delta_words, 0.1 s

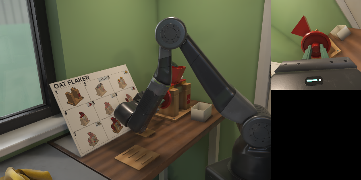R 91 376 1059, 66 0 75, 57 65 -51, 29. Base. Camera 503, -1 30 95, 100 5 0

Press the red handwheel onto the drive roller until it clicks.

R right 5 away 6 tipaway 0 close 29 B500500500
